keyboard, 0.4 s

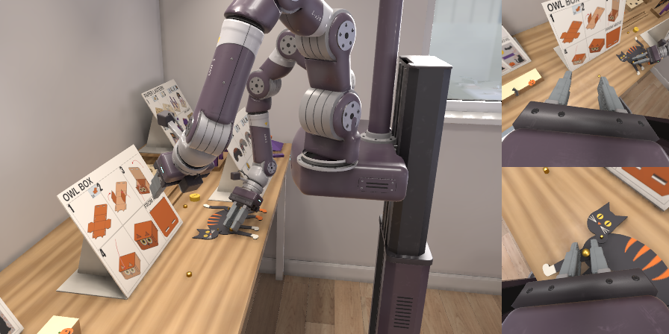R -60 654 1294, -47 69 -55, -76 0 65, 22. L -164 345 854, -43 67 60, 81 0 58, 50. Base. Camera 1478, 0 33 94, 100 0 0

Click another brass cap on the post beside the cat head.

R> a1 r21 s4
